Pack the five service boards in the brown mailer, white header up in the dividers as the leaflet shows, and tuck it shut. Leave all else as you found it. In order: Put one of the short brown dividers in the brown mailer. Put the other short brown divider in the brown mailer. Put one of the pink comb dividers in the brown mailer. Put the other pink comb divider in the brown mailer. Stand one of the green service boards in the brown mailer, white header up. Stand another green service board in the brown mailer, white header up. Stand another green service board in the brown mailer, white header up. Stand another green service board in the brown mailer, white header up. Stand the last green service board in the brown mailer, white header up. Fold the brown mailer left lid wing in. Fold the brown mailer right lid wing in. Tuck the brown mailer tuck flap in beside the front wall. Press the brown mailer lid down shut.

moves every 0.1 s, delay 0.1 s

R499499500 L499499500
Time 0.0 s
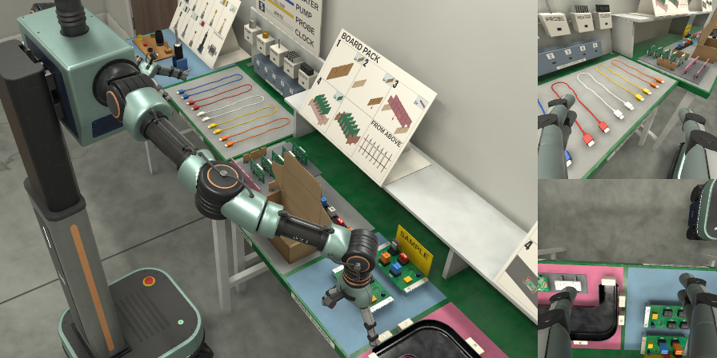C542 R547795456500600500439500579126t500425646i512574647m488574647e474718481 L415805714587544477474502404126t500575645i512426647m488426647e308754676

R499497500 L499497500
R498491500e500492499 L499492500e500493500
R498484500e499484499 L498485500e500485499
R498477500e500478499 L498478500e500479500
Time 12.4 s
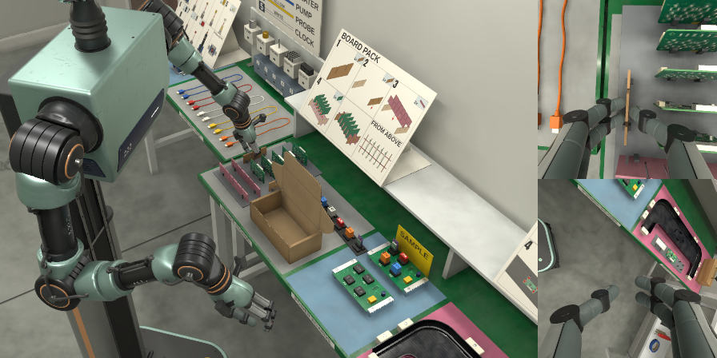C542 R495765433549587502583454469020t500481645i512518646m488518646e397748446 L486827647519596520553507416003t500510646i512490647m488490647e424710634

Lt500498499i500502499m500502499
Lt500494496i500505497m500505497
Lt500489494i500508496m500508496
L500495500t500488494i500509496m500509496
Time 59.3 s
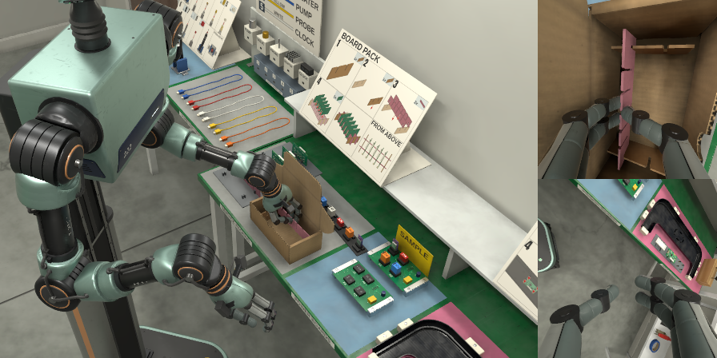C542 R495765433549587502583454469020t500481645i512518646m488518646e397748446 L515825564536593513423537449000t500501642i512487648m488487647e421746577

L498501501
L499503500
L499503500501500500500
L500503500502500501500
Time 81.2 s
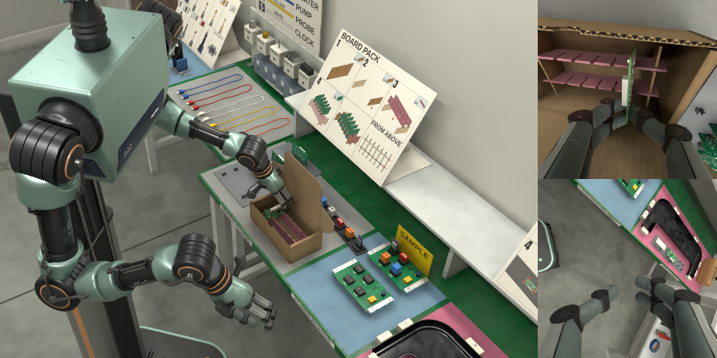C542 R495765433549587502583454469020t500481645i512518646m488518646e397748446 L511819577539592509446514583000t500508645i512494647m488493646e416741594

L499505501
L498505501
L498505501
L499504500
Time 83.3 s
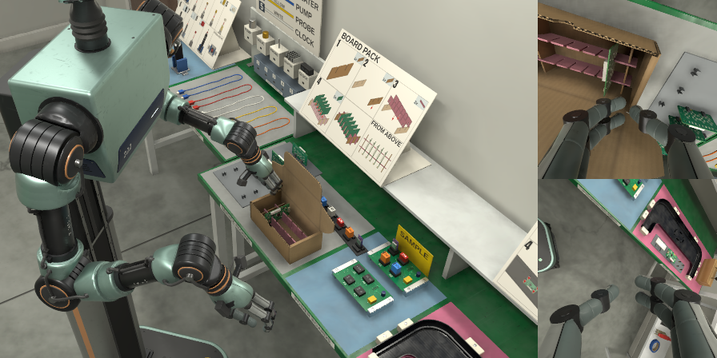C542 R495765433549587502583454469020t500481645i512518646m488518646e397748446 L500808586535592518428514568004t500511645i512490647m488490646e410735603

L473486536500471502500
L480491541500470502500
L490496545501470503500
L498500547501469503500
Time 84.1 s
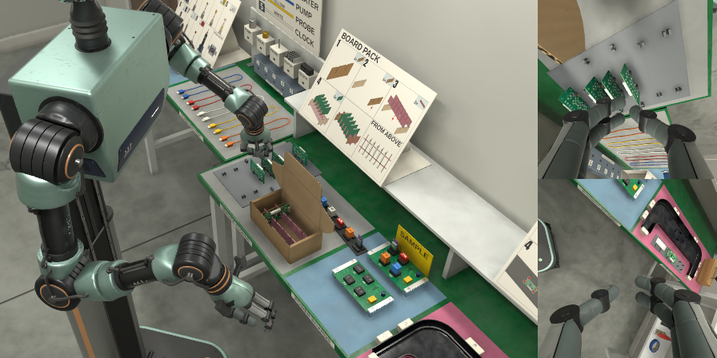C542 R495765433549587502583454469020t500481645i512518646m488518646e396748446 L492806622503593537401507488004t500511645i512490647m488490646e425715631

L525515539500474502500
L524515534500478501500
L519515528501484501500
L512516518501490501500
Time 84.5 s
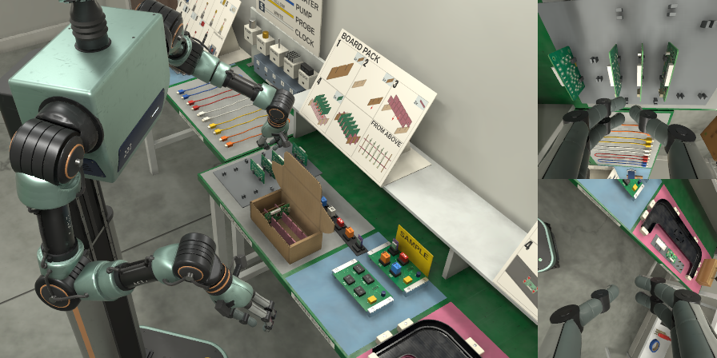C542 R496765433549587502583454469020t500481645i512518646m488518646e396748446 L502813639486593535412505453004t500511645i512490647m488490646e438721626

L506512509501495500500
hold
hold
hold
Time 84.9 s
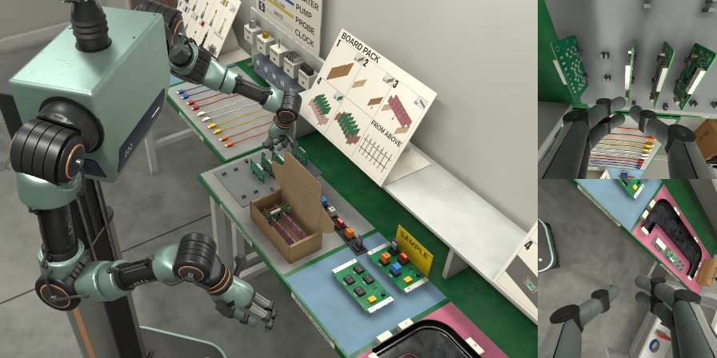C542 R496765433549587502583454469020t500481645i512518646m488518646e396748446 L505817642483592534415504447004t500511645i512490647m488490646e444726621

hold
L499505500t500504500i500496500m500496500
L499511500499500499500
L499514499
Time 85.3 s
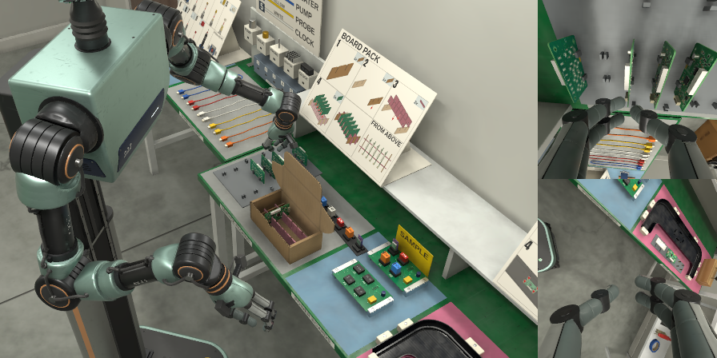C542 R495765433549587502583454469020t500481645i512518646m488518646e396748446 L505819643484592534415504447008t500513645i512488647m488488646e444727621

L499513500
L498510499
L499505499
L499502500
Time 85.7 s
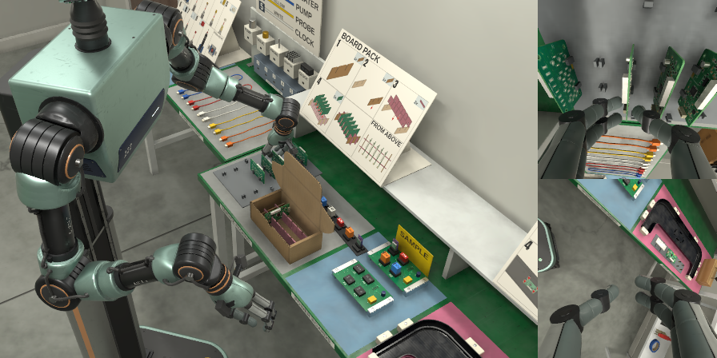C542 R496765433549587502583454469020t500481645i512518646m488518646e397748446 L505824642484593534415505447012t500515645i512486647m488486646e445730617

hold
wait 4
L498498499
hold
hold
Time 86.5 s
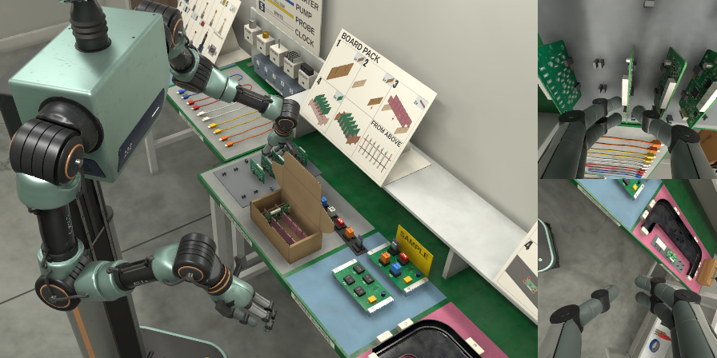C542 R496765433549587502583454469020t500481645i512518646m488518646e397748446 L505825642484593534415505447012t500515645i512486647m488486646e446730617

hold
Lt500495500i500506500m500504500
hold
Lm500504500
Lt500495500i500506499m500505500
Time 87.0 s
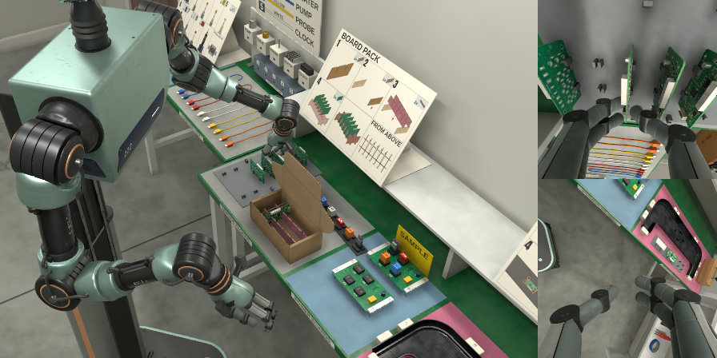C542 R496765433549587502583454469020t500481645i512518646m488518646e397748446 L505825642484593534415505447004t500511645i512490647m488489646e445730617

hold
Lt500495500i500504500m500505500
L499494500t500498499i500502499m500501499
L499486500t500494497i500506498m500504498
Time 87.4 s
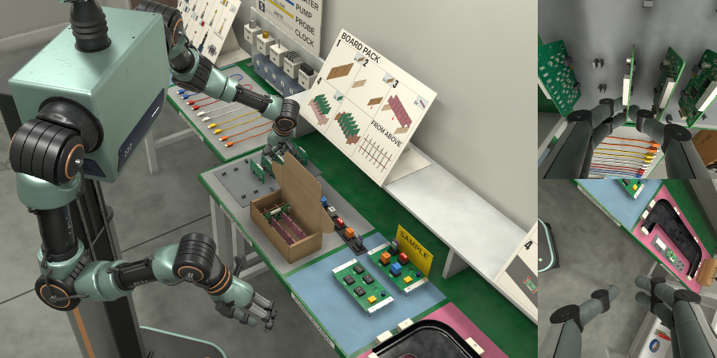C542 R496765433549587502583454469020t500481645i512518646m488518646e397748446 L505824642484593534415505447000t500508646i512493647m488492647e445730617

L498477499500502500500t500489494i500509495m500508496
L496469496500506500500t500488494i500510495m500509496
L494461492500511499500t500488494i500511495m500509496
L492453487500517499500
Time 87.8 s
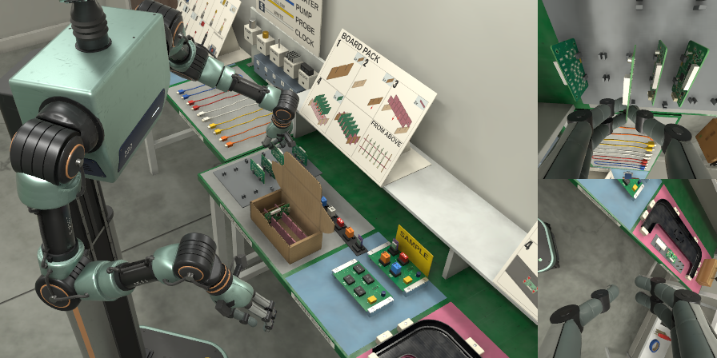C542 R496765433549587502583454469020t500481645i512518646m488518646e396748446 L504816642486593535413505451000t500507645i512494646m488493646e442724623

L490455478500521499500
L486464467500523499500
L483476458499523499500
L483487455499524499500
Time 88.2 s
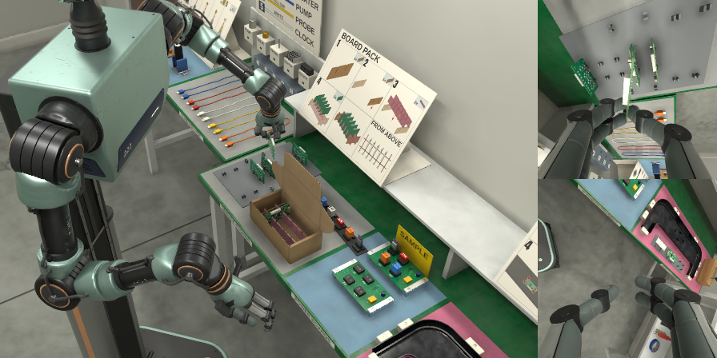C542 R495765433549587502583454469020t500481645i512518646m488518646e396748446 L499797631500593538402507482000t500507645i512494646m488493646e438704638

L484494455499524499500
L485499457499523499500
L486501456500524499500
L489502457500524499500
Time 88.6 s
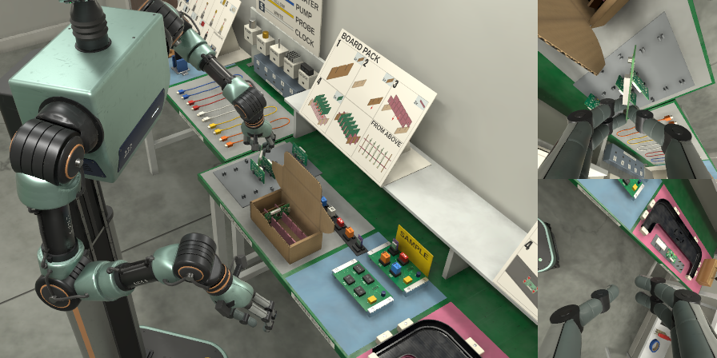C542 R496765433549587502583454469020t500481645i512518646m488518646e397748446 L494796612514593534402509517000t500507645i512494646m488493646e430706637

L494504455500524499500
L500505456500523498500
L509506457500523498500
L519507460500524499500
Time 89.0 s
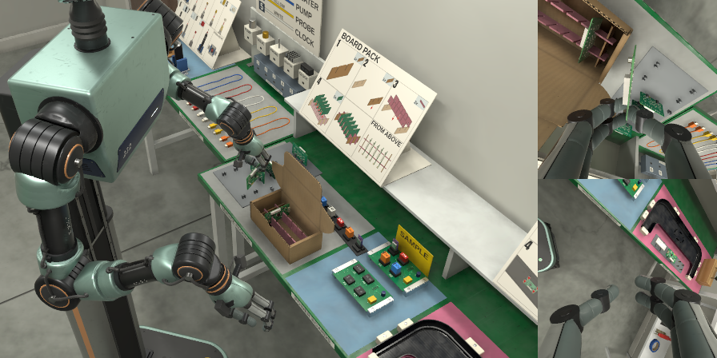C542 R495765433549587502583454469020t500481645i512518646m488518646e397748446 L492798593527593527414511549000t500507645i512494646m488493646e412723619

L530509463499525499500
L537511467499524499500
L539514472499522498500
L534519477500518498500
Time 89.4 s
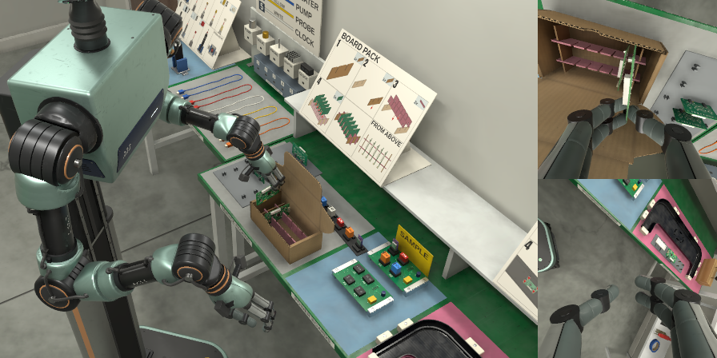C542 R495765433549587502583454469020t500481645i512518646m488518646e397748446 L506802578535592515436512576000t500507645i512494646m488493646e411737600

L523523484500513499500
L510525492
L501520498
hold
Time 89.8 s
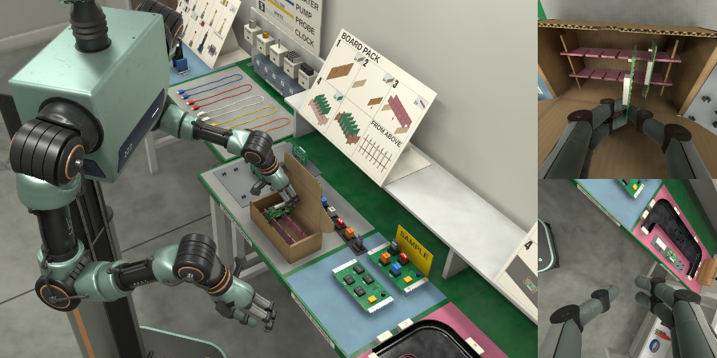C542 R496765433549587502583454469020t500481645i512518646m488518646e397748446 L515812572538592510448513585000t500507645i512494646m488493646e418743590

L498501501
hold
hold
hold
hold
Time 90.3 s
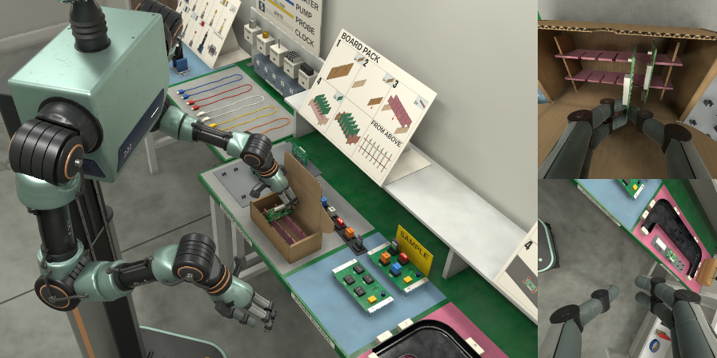C542 R495765433549587502583454469020t500481645i512518646m488518646e396748446 L514814572538592509448513585000t500507645i512494646m488493646e418743590

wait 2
L500500500
L500500500500499501500
L500500499501498501500
L500500499501498501500
L500500499501498501500
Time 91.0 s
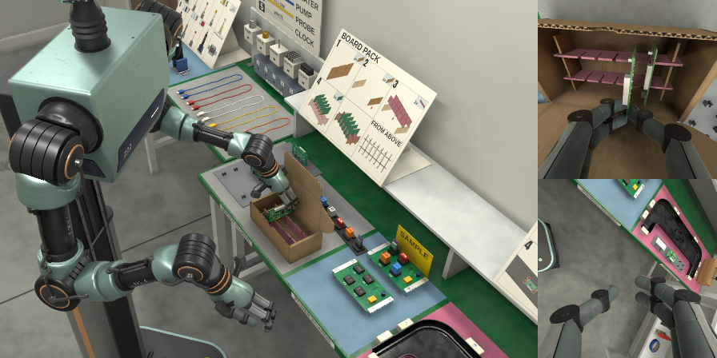C542 R495765433549587502583454469020t500481645i512518646m488518646e397748446 L515814572537592510447512584000t500507645i512494646m488493646e419743589

L500500500501497501500
L499501500
L499501500
L499502500
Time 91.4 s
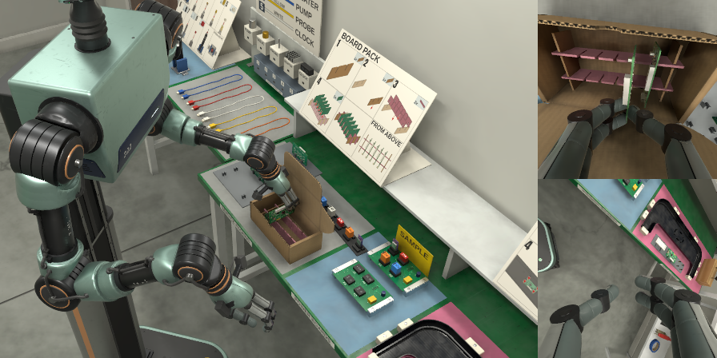C542 R495765433549587502583454469020t500481645i512518646m488518646e397748446 L515815572536593513444510582000t500507645i512494646m488493646e419744587

L499503500
L499504500
L499504500
L499504500
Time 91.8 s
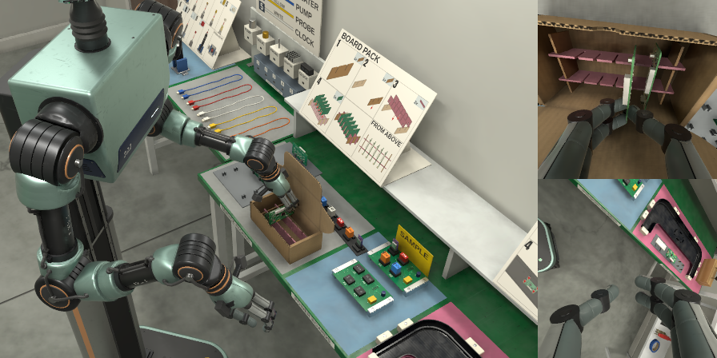C542 R495765433549587502583454469020t500481645i512518646m488518646e397748446 L515816572535593513444510582000t500507645i512494646m488493646e420744586

L499504500
L499504500
L499504500
L500504500
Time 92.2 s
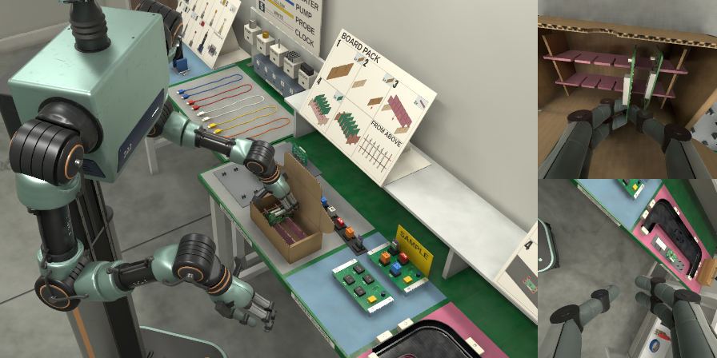C542 R495765433549587502583454469020t500481645i512518646m488518646e397748446 L515818572535593513444510582000t500507645i512494646m488493646e420744586

L500503500
L499504500
L499504500
L499503500
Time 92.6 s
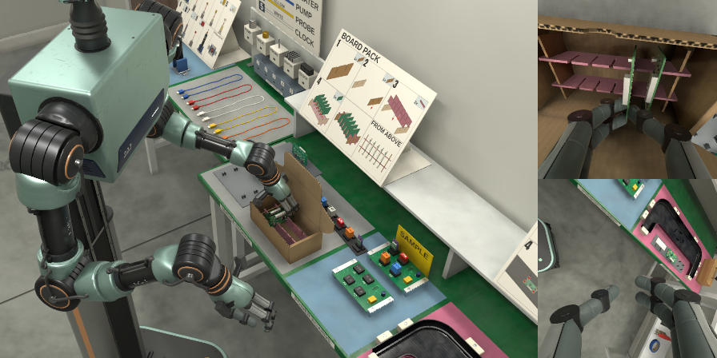C542 R495765433549587502583454469020t500481645i512518646m488518646e397748446 L515821572536593513444510582000t500507645i512494646m488493646e420745585

hold
hold
hold
Lt500494498i500505498m500505499
Lt500499500i500501500m500501500
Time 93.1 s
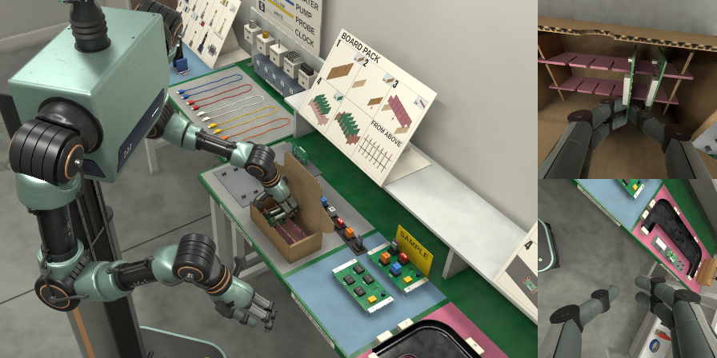C542 R495765433549587502583454469020t500481645i512518646m488518646e397748446 L515821572536593513444510582000t500507645i512494646m488493646e421745585

Lt500502500i500499500m500499500
Lt500502499i500497499m500497499
Li500498499
hold
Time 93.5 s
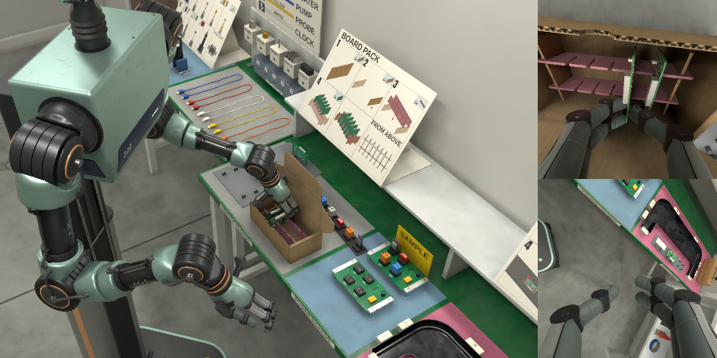C542 R495765433549587502583454469020t500481645i512518646m488518646e397748446 L515821572536593513444510582001t500510645i512492646m488491646e420745585

L499493501i500498500m500500501
L499484501t500501501
L495478504500498500500
L487477509500496499500
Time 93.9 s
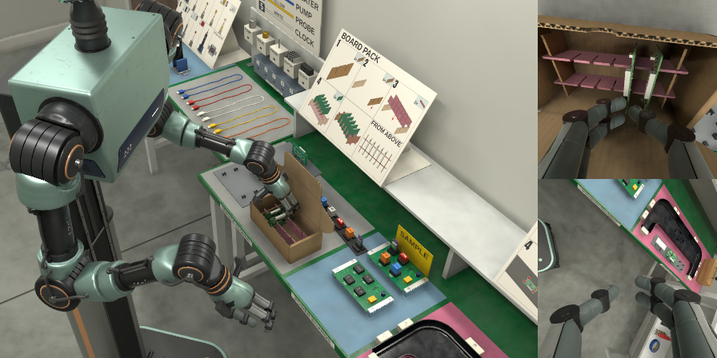C542 R495765433549587502583454469020t500481645i512518646m488518646e397748446 L515817572536593513444510582003t500511645i512490646m488490647e420744586

L477479517500493498500t500501500m500499500
L468481525499489497500
L463482530499486496500
L461482531499485495500
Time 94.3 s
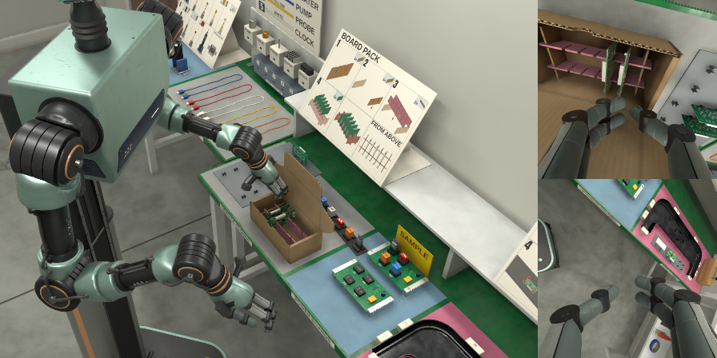C542 R496765433549587502583454469020t500481645i512518646m488518646e396748446 L506810579536592516436512576004t500511645i512490646m488490647e412739596

L465481534500483495500
L470480539500482495500
L483481542499481495500
L500482544499481494500
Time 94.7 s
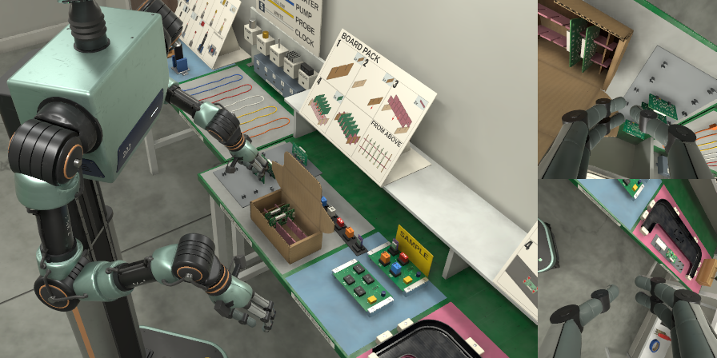C542 R495765433549587502583454469020t500481645i512518646m488518646e396748446 L491801594538589524421518558005t500512645i512490646m488489647e404722616

L517484544499480494500
L530488539499480495500
L537491535500479495500
L540493533500479494500
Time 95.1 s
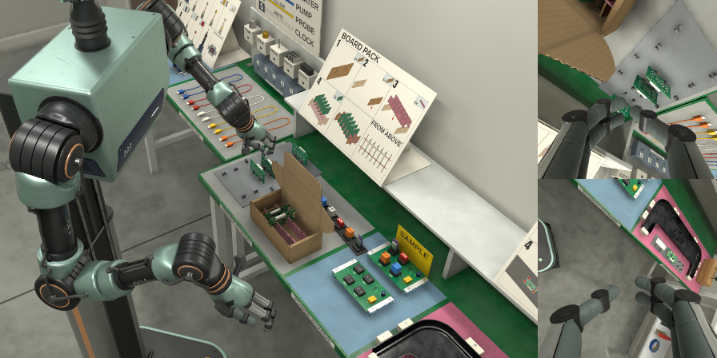C542 R495765433549587502583454469020t500481645i512518646m488518646e396748446 L499795614536587534408527530005t500512645i512490646m488489647e422705637

L538497532499480494500
L536501535499481494500
L530510537500482494500
L519522537500483495500
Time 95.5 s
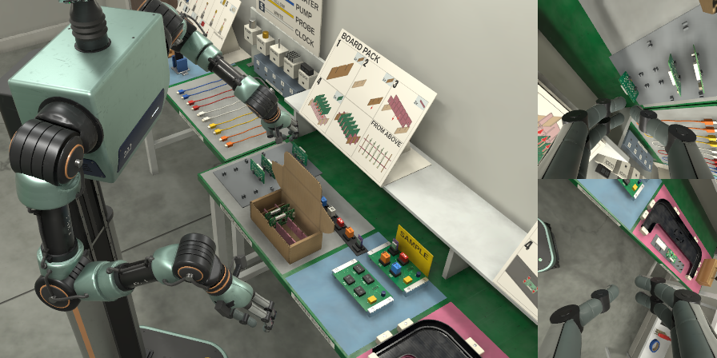C542 R495765433549587502583454469020t500481645i512518646m488518646e396748446 L516795629532584544406535501005t500512645i512490646m488489647e433708636

L506532535500483495500
L494538530500484495500
L489539526500486495500
L490536523500489496500
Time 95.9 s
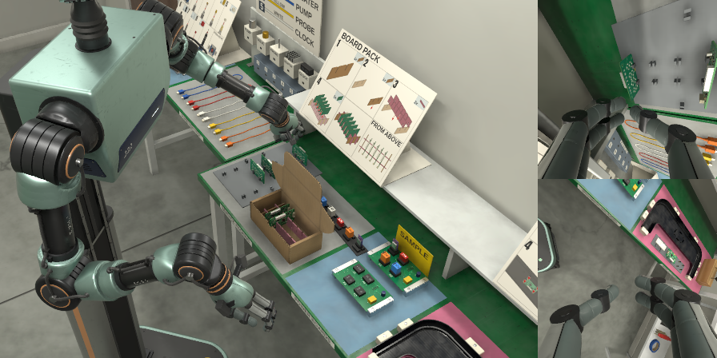C542 R496765433549587502583454469020t500481645i512518646m488518646e397748446 L518809644525583550411541478005t500512645i512490646m488489647e435720627

L498527520500493497500
L509515516500496499500
L512505511
L507501504
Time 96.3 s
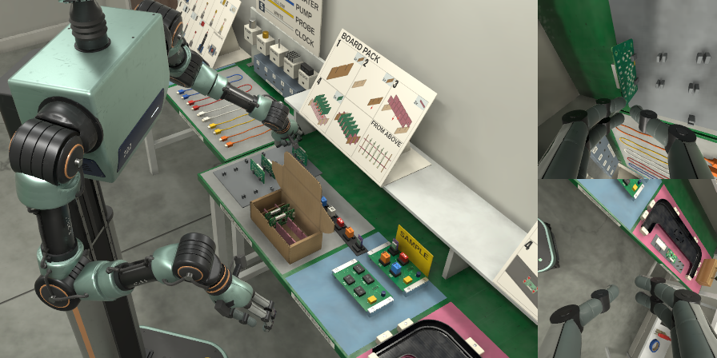C542 R495765433549587502583454469020t500481645i512518646m488518646e396748446 L519819652523582552415543469005t500512645i512490646m488489647e438728620

hold
hold
L498498500
hold
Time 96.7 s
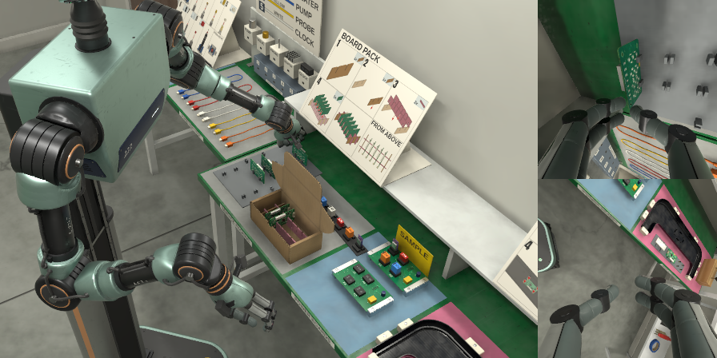C542 R495765433549587502583454469020t500481645i512518646m488518646e396748446 L520819653523582552415543469005t500512645i512490646m488489647e440728619

Lt500504500i500495501m500496500
Lt500511500i500488501m500489500
Li500489500
hold
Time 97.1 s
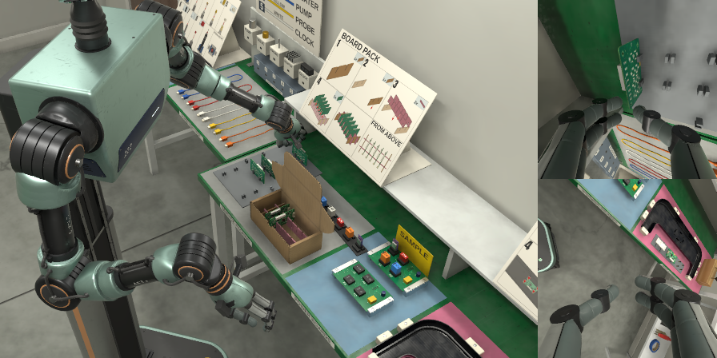C542 R496765433549587502583454469020t500481645i512518646m488518646e396748446 L520819653523582552415543469018t500518645i512483647m488483647e440728619

Lt500503500
hold
hold
L499504500
L500509500
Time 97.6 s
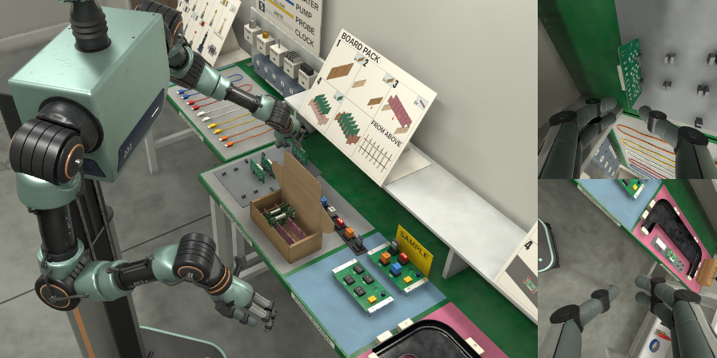C542 R496765433549587502583454469020t500481645i512518646m488518646e397748446 L520820653523582552415543469027t500523645i512478646m488478647e440728619

L500512499
L499512499
L499509500
L499505499
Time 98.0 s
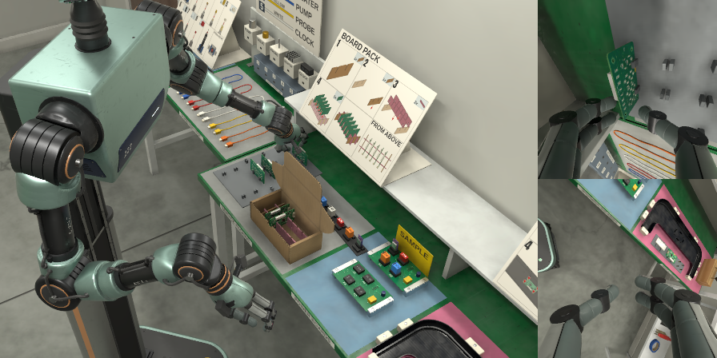C542 R496765433549587502583454469020t500481645i512518646m488518646e397748446 L521824653523582552415543469027t500523645i512478646m488478647e442731615

hold
hold
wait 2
Lt500494501i500504501m500505500
Lt500490498m500504501
